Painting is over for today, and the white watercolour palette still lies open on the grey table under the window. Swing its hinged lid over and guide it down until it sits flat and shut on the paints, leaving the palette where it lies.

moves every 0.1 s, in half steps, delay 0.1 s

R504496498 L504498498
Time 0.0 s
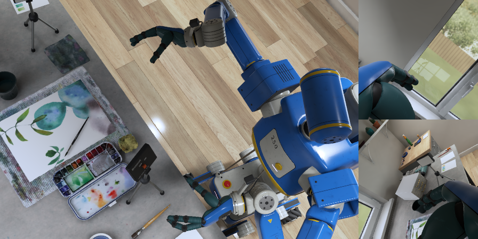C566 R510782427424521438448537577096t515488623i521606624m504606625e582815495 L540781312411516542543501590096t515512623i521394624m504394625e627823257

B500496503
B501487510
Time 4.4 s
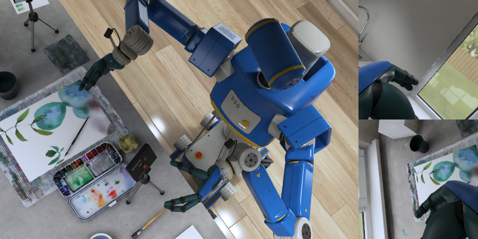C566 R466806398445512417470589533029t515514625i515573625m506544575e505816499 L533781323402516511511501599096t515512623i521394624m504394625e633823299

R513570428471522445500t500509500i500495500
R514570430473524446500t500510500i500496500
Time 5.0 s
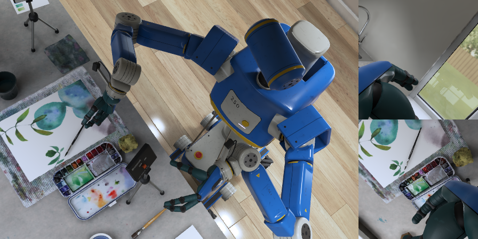C566 R469829377433524430529595505007t516529623i517558623m506544573e496832476 L533781323402516511511501599096t515512623i521394624m504394625e633823299

R524570432480536443500t499499501i498509502m500500501
R526570433482538442500t500503500i500499500m500499500
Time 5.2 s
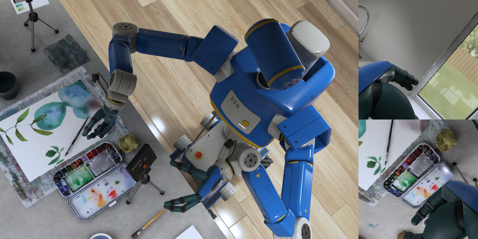C566 R471834372431531434543590496003t516532622i517557623m506544573e495835473 L533781323402516511511501599096t515512623i521394624m504394625e633823299

R526568433482540442500t499494502i498509502m500500501
R527568435484542441500m500500501
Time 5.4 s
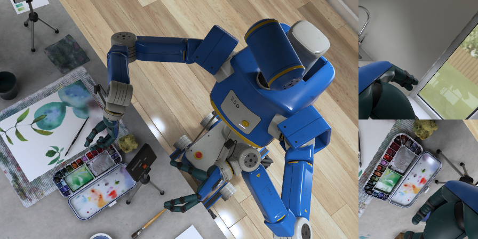C566 R473842365430541441559579484006t516531623i516560624m506543574e495840466 L533781323402516511511501599096t515512623i521394624m504394625e633823299

R528568437487542442500
R531570438486544440500
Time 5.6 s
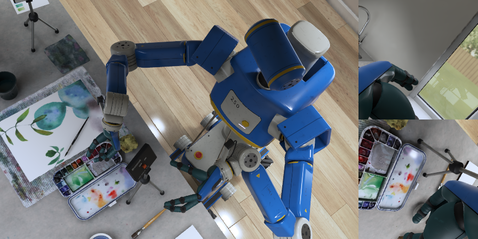C566 R476851357432555451572561467012t515528624i515565625m506544574e496847456 L533781323402516511511501599096t515512623i521394624m504394625e633823299

R533570437488546440500
R533568438490546439500e529558443
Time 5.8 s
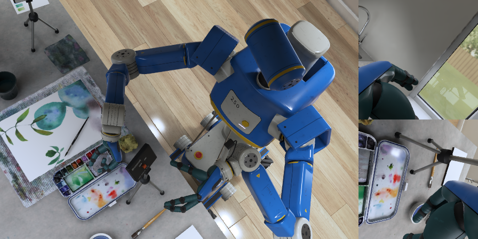C566 R478857353436563457576547456012t515527624i515566625m506544575e497850454 L533781323402516511511501599096t515512623i521394624m504394625e633823299

R535566442490546441500
R536564448494544443500
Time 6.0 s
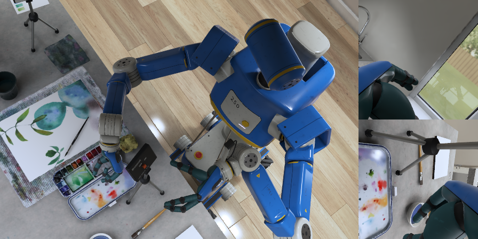C566 R481865347444575464577529443012t515527624i515566625m506544575e499855448 L533781323402516511511501599096t515512623i521394624m504394625e633823299

R530556455495540452500
R526544466497532460500
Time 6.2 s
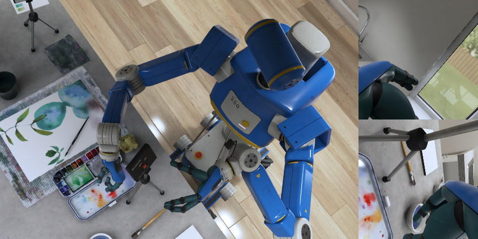C566 R485872342454584470571514431012t515527624i515566625m506544575e503860443 L533781322402516511511501599096t515512623i521394624m504394625e633823299

R521534475497526469500
R514516487498514481500
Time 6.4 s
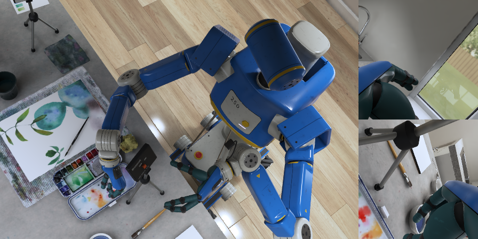C566 R488877338463589474564504424012t515527624i515566625m506544575e505864440 L533781322402516511511501599096t515512623i521394624m504394625e634823299

R507506497499506494500
hold
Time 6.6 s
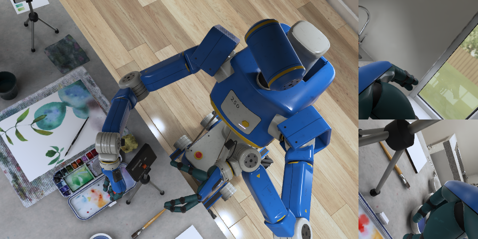C566 R489878337467591474561500421012t515527624i515566625m506544575e506866439 L533781322402516511512501599096t515512623i521394624m504394625e634823299

hold
R501496502
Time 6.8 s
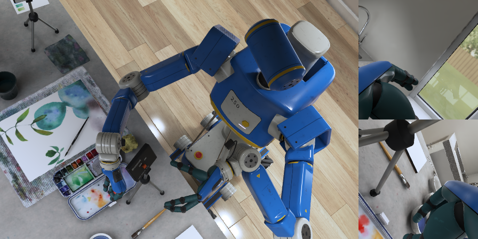C566 R489878337467591475561500421012t515527624i515566625m506544575e506866439 L533781322402516511512501599096t515512623i521394624m504394625e634823299

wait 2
R502494504
R502492504
hold
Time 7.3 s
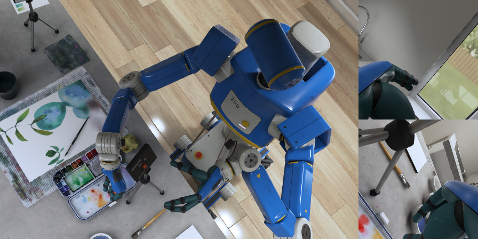C566 R489878337467591475561500421012t515527624i515566625m506544575e506866439 L533781322402516511512501599096t515512623i521394624m504394625e634823299

R501496502
hold
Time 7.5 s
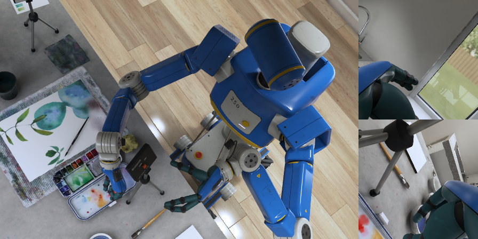C566 R489878337467591475561500421012t515527624i515566625m506544575e506866439 L533781322402516511512501599096t515512623i521394624m504394625e634823299

hold
R507528497
R514556492498498501500
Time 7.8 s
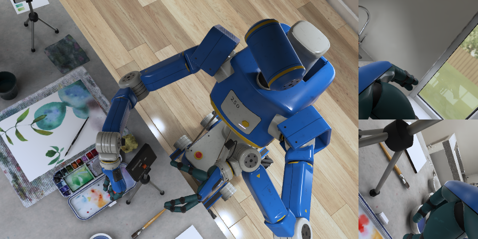C566 R489878337467591475561500421012t515527624i515566625m506544575e506866439 L533781322402516511512501599096t515512623i521394624m504394625e634823299

R517574490
R517570490500498504500
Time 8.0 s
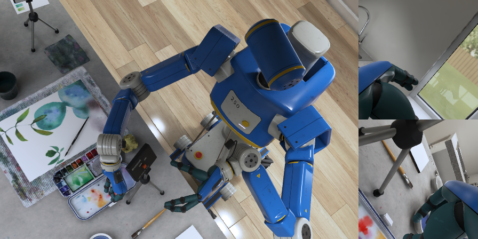C566 R491885336467591474561500421012t515527624i515566625m506544575e509870440 L533781322402516511512501599096t515512623i521394624m504394625e634823299

R514566492507498510500
R513558494511498515500
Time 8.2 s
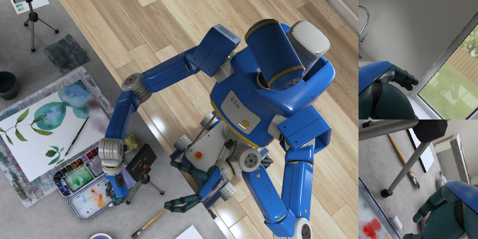C566 R491891335466590474562500421012t515527624i515566625m506544575e510871440 L533781322402516511512501599096t515512623i521394624m504394625e634823299

R505540498513500514500
R500524504509500509500
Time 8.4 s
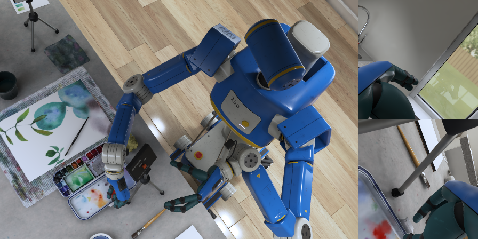C566 R492897335462590477562507422012t515527624i515566625m506544575e511872439 L533781323402516511511501599096t515512623i521394624m504394625e634823299

R492512512
R488502517
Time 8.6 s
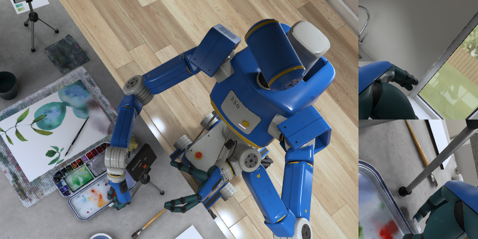C566 R492900335459589481562512422012t515527624i515566625m506544575e511872439 L533781322402516511512501599096t515512623i521394624m504394625e634823299

R491490513499502498500
R496480506497500497500
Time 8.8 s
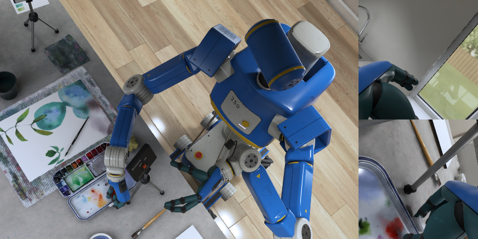C566 R491901336458589481562512422013t515527624i515566625m506544575e511873440 L533781322402516511512501599096t515512623i521394624m504394625e634823299

R500466504493500494500
R497454508490500492500
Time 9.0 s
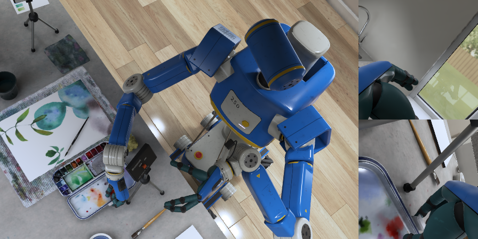C566 R491900337459589480562511422013t515527624i515567625m506544575e510872441 L533781322402516511512501599096t515512623i521394624m504394625e634823299

R491440515484500490500
R487436519481500487500
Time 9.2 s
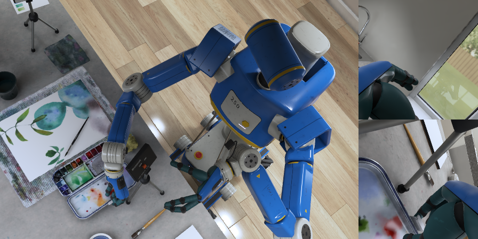C566 R491896337461589477562507422013t515527624i515567625m506544575e510872442 L533781322402516511512501599096t515512623i521394624m504394625e634823299

R481434526477500484500
R478442530477500484500
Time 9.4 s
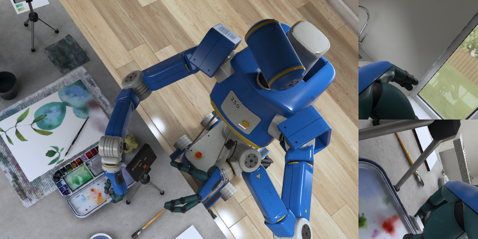C566 R489889339465589471562499422013t515527624i515567625m506544575e509872444 L533781322402516511512501599096t515512623i521394624m504394625e634823299

R484462523484500490500
R494484511
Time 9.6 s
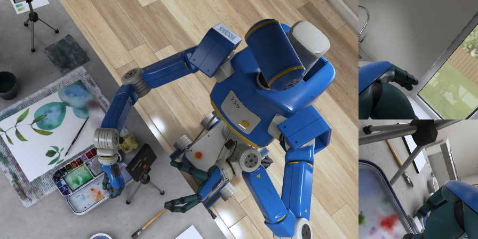C566 R487883341470588464562489422013t515527624i515567625m506544575e508872448 L533781322402516511512501599096t515512623i521394624m504394625e634823299

Ri500499500
hold
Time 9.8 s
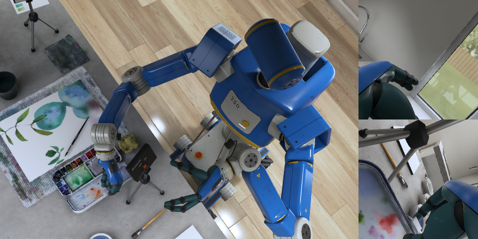C566 R487882342472588462561486422013t515527624i515567625m506544575e508872449 L533781323402516511512501599096t515512623i521394624m504394625e634823299

hold
R488484517492500493500
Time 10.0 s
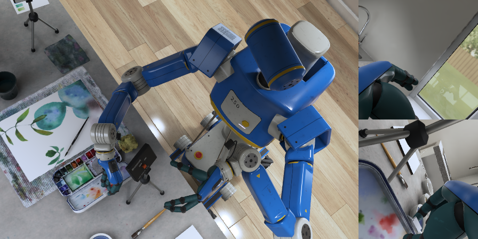C566 R487882342472588462561486422013t515527624i515566625m506544575e508872449 L533781322402516511512501599096t515512623i521394624m504394625e634823299

R471470533484500483500
R459460550477500478500e505514531
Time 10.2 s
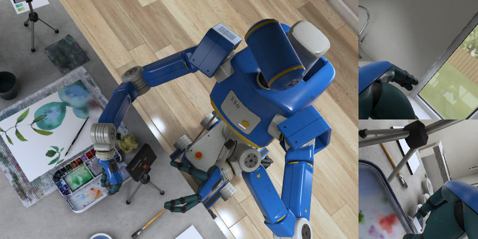C566 R486881343473588460561484423013t515527624i515566625m506544575e508872450 L533781322402516511512501599096t515512623i521394624m504394625e634823299

R455462556476498476500
R450470563477498473500
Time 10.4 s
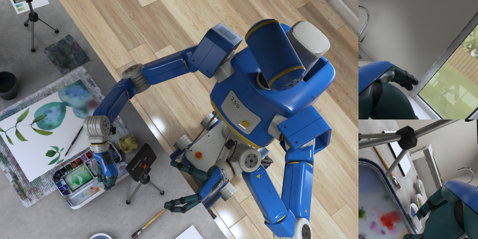C566 R481876349481585452559471425013t515527624i515566625m506544575e509874455 L533781322402516511512501599096t515512623i521394624m504394625e634823299

R448478564478496471500
R448490564476496471500
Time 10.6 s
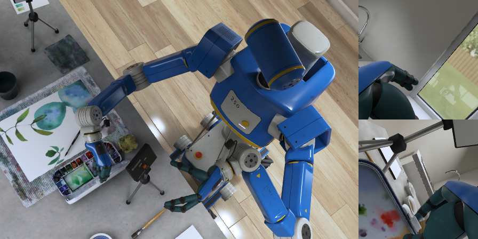C566 R478874353487583446557462427013t515527624i515566625m506544575e509875456 L533781323402516511512501599096t515512623i521394624m504394625e634823299

R451498560477496473500
R458506552478498477500
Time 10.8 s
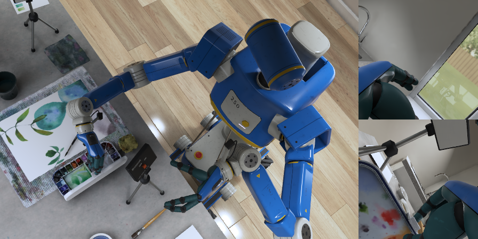C566 R473873359497579439554450432013t515527624i515566625m506544575e510875459 L533781323402516511512501599096t515512623i521394624m504394625e634823299

R464508545482498480500
R471512537489498485500
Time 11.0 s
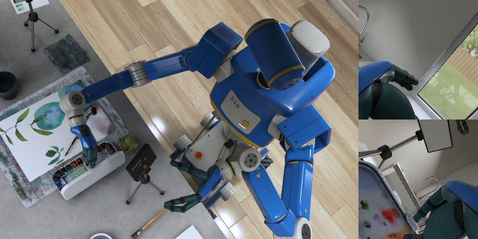C566 R468873365504574433550441437013t515527624i515566625m506544575e510876460 L533781323402516511512501599096t515512623i521394624m504394625e634823299

R476514533493496490500t500497500i500503500
R480520524499496494500e497494493
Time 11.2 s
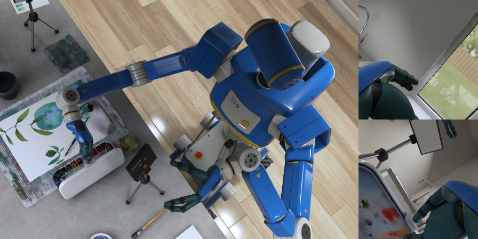C566 R465874368508571430547435440013t515527624i515566625m506544575e511877460 L533781323402516511512501599096t515512623i521394624m504394625e634823299

R488526517504498498500t500495500i500506500e498496490
R491532513508498503500e498496496
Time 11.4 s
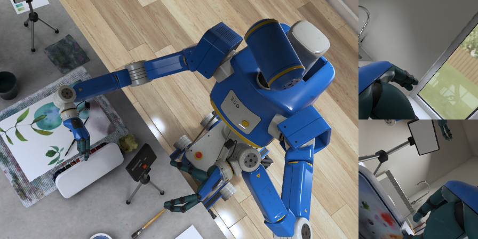C566 R463877371511570429546433442016t515525624i515568625m506544575e510876460 L533781323402516511512501599096t515512623i521394624m504394625e634823299

R493536514510500507500t501495500i500505500
R492536512508500507500t501495500i500504500
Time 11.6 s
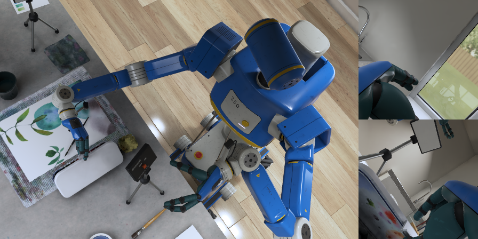C566 R462881373511572431547435440021t515522624i515572625m506544575e510876460 L533781323402516511512501599096t515512623i521394624m504394625e634823299

R495534509508500507500t501493500i500505500 L503496501
R498534505508500507500t500493500i500505500
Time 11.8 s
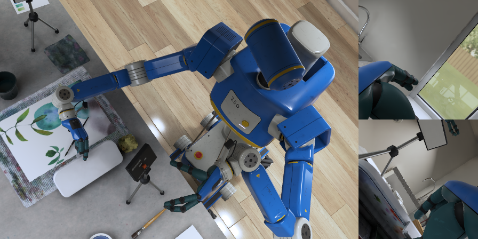C566 R461884374510573433548437439024t515519624i515574625m506544575e510876461 L533781323402516511512501599096t515512623i521394624m504394625e634823299

R500532504510500507500t500493500i500505500
R500528504508500507500t500495500
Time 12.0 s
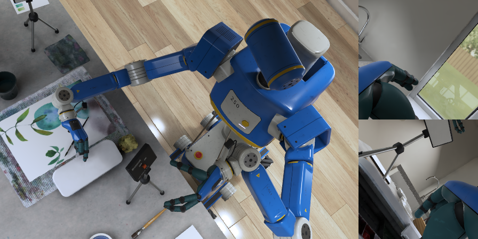C566 R460889375507576435550441437032t515513624i515577625m506544575e510876461 L533781323402516511512501599096t515512623i521394624m504394625e633823299

R501524502507500506500
R499522503507500506500
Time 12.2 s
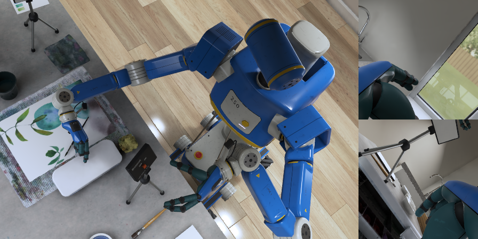C566 R460891375506577437551443435036t515511624i515579625m506544575e510876461 L533781323402516511512501599096t515512623i521394624m504394625e633823299

R500518504506500504500t500501500
R498514505504500505500
